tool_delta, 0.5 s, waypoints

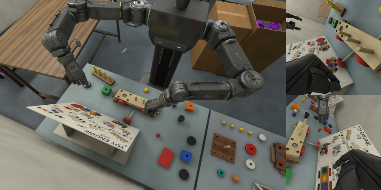R -246 594 372, 0 100 0, 61 0 -79, 38, tips 13 4 105, 12 74 105, 5 36 63, -9 34 55, -18 33 50. L 77 676 239, -7 88 -47, 96 -8 -28, 0, tips 11 -33 106, 15 -42 105, 5 -36 62, -8 -34 55, -18 -33 50. Base. Camera 801, 5 89 46, 100 -6 0

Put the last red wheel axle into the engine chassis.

R500500500500500500501t499500500i500500500m500500500r500500499l500500500 L492699428502557470500t502497499i500499500m500500500r500500500l500500500
